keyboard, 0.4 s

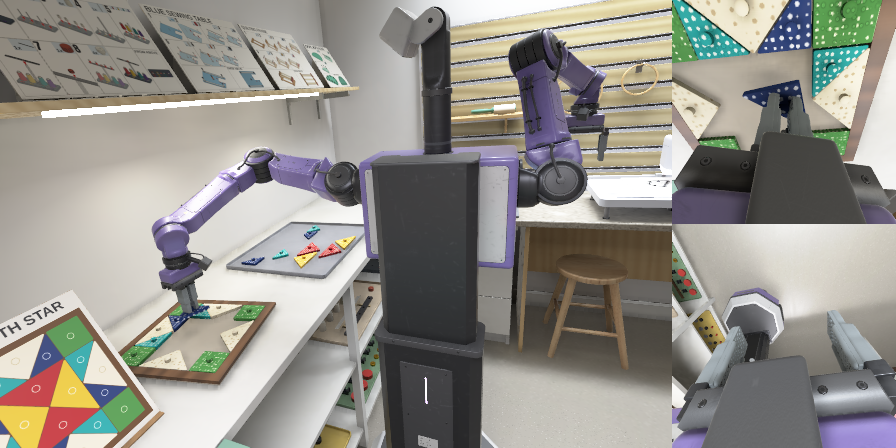R 709 241 1119, 0 100 0, 92 0 -40, 94. L -451 487 884, 0 100 0, 50 0 87, 12. Base. Camera 564, -3 32 95, 99 11 0

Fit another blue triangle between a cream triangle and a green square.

L> a30 f6 s73 e5 x12
